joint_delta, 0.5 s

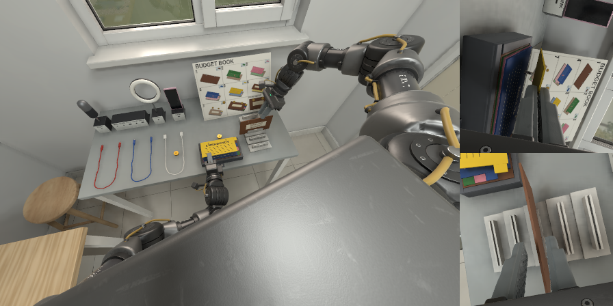R joints 81 59 -101 81 -57 19 -144, 535 -425 153, 8 40 -91, 98 -21 -1, 22. L joints 26 -7 -105 67 75 -36 -62, 480 -115 74, 95 -24 -20, 20 -5 98, 1. Torso joints 769. Base. Camera 110 -31 729, 45 -23 -86, -46 -89 0

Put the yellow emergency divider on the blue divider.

R462479499492541479507500 L513492461466499475548499 B500500500
